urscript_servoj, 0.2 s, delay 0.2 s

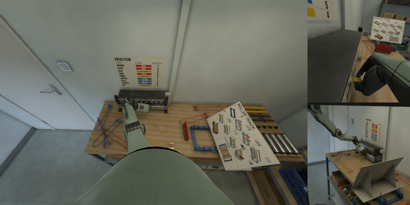R joints -24 39 35 -46 -81 143, 733 103 77, 45 -8 -89, -16 -99 1, 3, tips 15 42 147, 21 75 150, 8 54 76, -14 52 68. Torso joints 824. Base. Head 2 51. Camera 106 3 948, 63 3 -78, 4 -100 0
servoj([-0.4179, 0.6853, 0.6170, -0.7977, -1.4123, 2.4895])
rq_move(248)
set_thumb([0.015, 0.042, 0.147])
set_index([0.021, 0.075, 0.150])
set_middle([0.008, 0.054, 0.076])
set_ring([-0.014, 0.052, 0.068])
set_torso([0.824])
set_base([0.000, 0.000, 0.0000])
set_head([0.0419, 0.8896])

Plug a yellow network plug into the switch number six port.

servoj([-0.4371, 0.5875, 0.8818, -0.7423, -1.4960, 2.1985])
rq_move(224)
set_thumb([0.019, 0.033, 0.148])
set_index([0.020, 0.082, 0.150])
set_middle([0.008, 0.052, 0.084])
set_ring([-0.013, 0.050, 0.076])
set_base([0.000, 0.000, 0.0002])
